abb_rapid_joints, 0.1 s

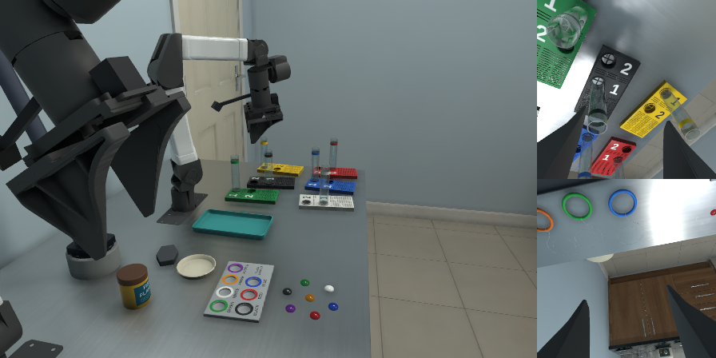R joints 0 -11 74 86 90 -1, 310 -299 294, 51 0 -86, -1 100 0, 75. L joints -45 -7 101 75 97 -23, 206 496 168, 5 22 -97, -39 90 18, 75. Camera 509 -555 453, -22 90 -37, 97 23 -1
T_ROB_R: MoveAbsJ [0.2,-10.8,74.5,85.6,89.9,-0.6], vmax, fine, tool0;
T_ROB_R: g_MoveTo 75.0;
T_ROB_L: MoveAbsJ [-44.6,-7.2,100.7,75.5,97.0,-22.8], vmax, fine, tool0;
T_ROB_L: g_MoveTo 75.0;

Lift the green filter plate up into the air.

T_ROB_L: MoveAbsJ [-33.1,-8.8,100.9,73.8,104.1,2.4], vmax, fine, tool0;
